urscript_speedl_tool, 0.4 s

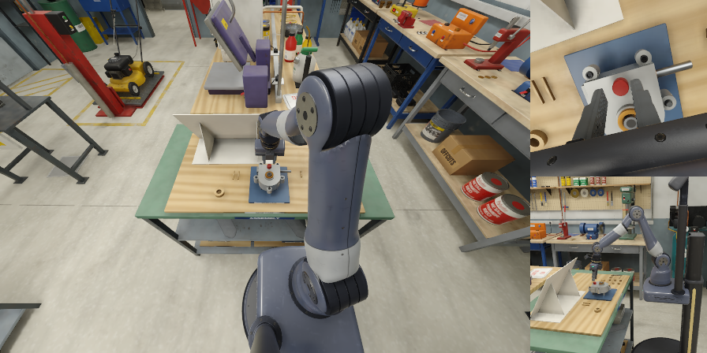R 18 576 496, 0 99 15, 100 0 -1, 30. Base. Head 0 54. Camera 714, 0 81 58, 100 0 0

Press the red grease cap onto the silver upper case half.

speedl(in_tool([-0.127, 0.003, -0.192, 0.00, -0.28, 0.00]), a=5)
rq_move(117)
set_base([0.000, 0.000, 0.000])
set_head([0.00, 0.00])
